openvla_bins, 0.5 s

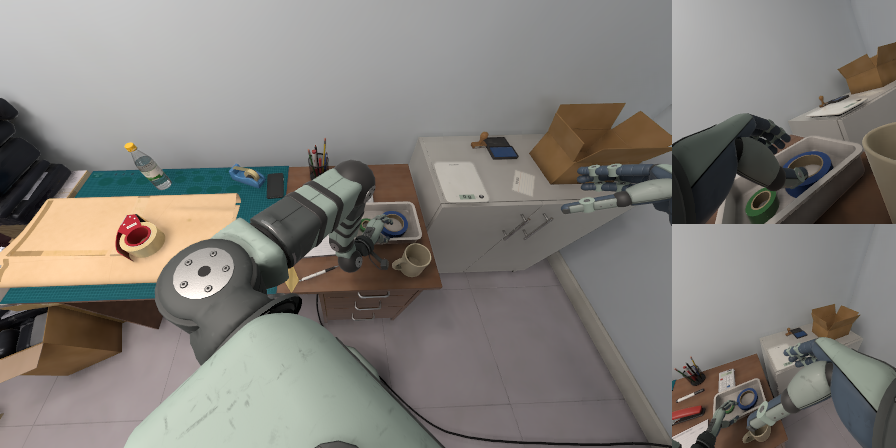R 342 -48 336, -58 -5 81, 69 -56 46, 81, tips 13 -10 103, 18 89 104, 3 90 105, -11 90 102. L 177 22 811, 65 7 75, -13 99 2, 39, tips 13 -13 104, 18 -65 105, 4 -65 105, -10 -66 102. Camera 798, 0 -54 -84

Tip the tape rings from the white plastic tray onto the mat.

128 128 128 128 128 128 255 128 128 128 128 128 128 128 128 128 128 128 128 121 146 155 125 106 138 98 128 122 127 128 132 128 128 130 128 128 131 128
